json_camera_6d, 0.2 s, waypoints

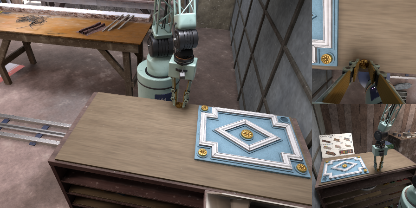R 121 -12 1182, -1 77 64, -96 -18 20, 33. Base. Camera 786, 1 -77 -64
{"arm": {"position": [0.121, -0.012, 1.182], "rotation": [-0.268, 0.610, -0.746, -0.963, -0.178, 0.201], "gripper": 0.033}, "base": [0.000, 0.000, 0.000]}

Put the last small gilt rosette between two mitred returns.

{"arm": {"position": [0.122, -0.020, 1.175], "rotation": [-0.268, 0.610, -0.746, -0.963, -0.178, 0.201], "gripper": 0.025}, "base": [0.000, 0.000, 0.000]}
